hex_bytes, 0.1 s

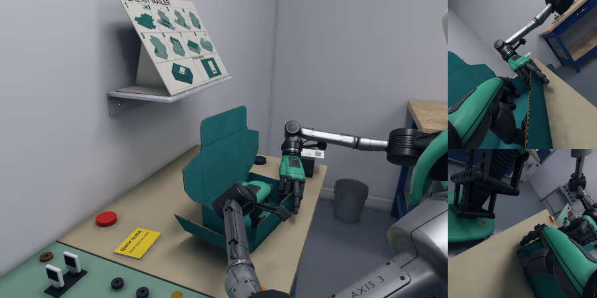R 212 502 842, -15 98 -10, 2 -9 -100, 48, tips 15 52 118, 20 86 127, 3 145 110, -12 57 121, -25 61 109. L 107 458 707, 18 89 41, -39 45 -80, 30, tips 16 -16 107, 16 -79 108, 6 -43 74, -10 -40 66, -21 -40 59. Base. Camera 521, 0 37 93, 100 -1 0

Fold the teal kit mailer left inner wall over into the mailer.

800800800800800800A7A8008008008008008008008008008008008008008008007F68097F5800800800B1E800800800800800800800800800800800800800800800800800800
